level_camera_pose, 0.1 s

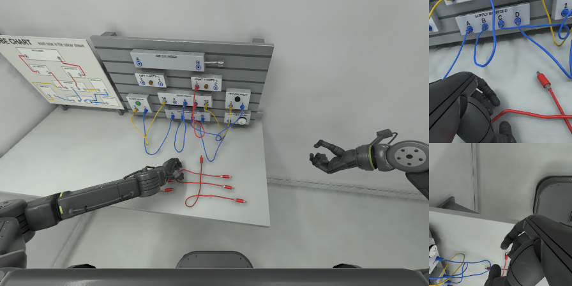R 303 414 300, -74 15 66, 2 98 -20, 15, tips 14 20 91, 14 58 92, 5 37 62, -9 34 55, -18 33 50. L -133 604 329, 48 87 13, 26 0 -97, 14, tips 14 -21 90, 14 -59 91, 5 -36 62, -8 -34 54, -18 -33 50. Base. Head 0 52. Camera 614, 0 78 62, 100 0 0
R576603325426515566502598480015t500500500i500500500m500500500r500500500l500500500 L467651332548587513526500403014t500500500i500500500m500500500r500500500l500500500 B500500500 E500500

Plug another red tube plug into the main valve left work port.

Ri501500500m500499499 L467650332548587513526500403014r500500501l501500499 E500499
